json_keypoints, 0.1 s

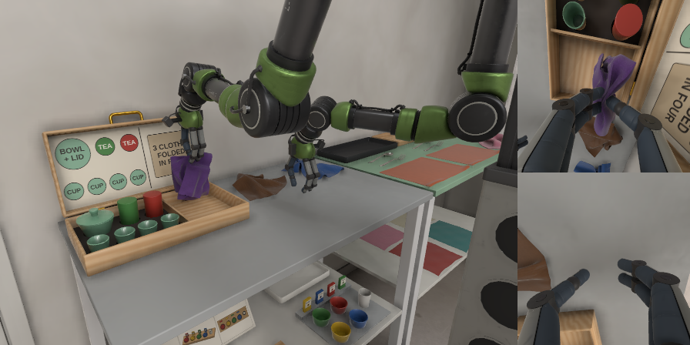R 469 -89 932, 0 0 -100, -100 2 0, 40, tips 0 -29 146, 12 28 147, -12 28 147. L 662 166 1026, -1 0 -100, 100 9 -1, 0, tips 0 11 147, 12 -6 148, -12 -5 147. Base. Camera -193 577 1290, 75 -58 -32, -61 -79 -1
{"right": {"points": [468.3, -89.4, 1052.4, 498.5, -90.0, 932.5, 438.8, -88.7, 932.3], "thumb": [0.0, -29.0, 145.6], "index": [11.5, 27.7, 146.5], "middle": [-11.5, 27.9, 146.6]}, "left": {"points": [662.5, 166.4, 1146.1, 671.6, 166.9, 1026.0, 651.7, 165.0, 1026.1], "thumb": [0.0, 10.6, 146.5], "index": [11.5, -6.3, 148.2], "middle": [-11.5, -5.3, 146.8]}, "base": [0.0, 0.0, 0.000]}

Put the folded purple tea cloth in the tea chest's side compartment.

{"right": {"thumb": [0.0, -29.2, 145.5], "index": [11.5, 27.3, 146.4], "middle": [-11.5, 28.0, 146.5]}, "left": {"points": [685.5, 170.1, 1117.1, 695.5, 170.7, 997.1, 675.5, 168.9, 997.1], "thumb": [0.0, -16.3, 131.3], "index": [11.5, 16.4, 136.1], "middle": [-11.5, 13.4, 137.2]}, "base": [0.0, -0.1, 0.000]}
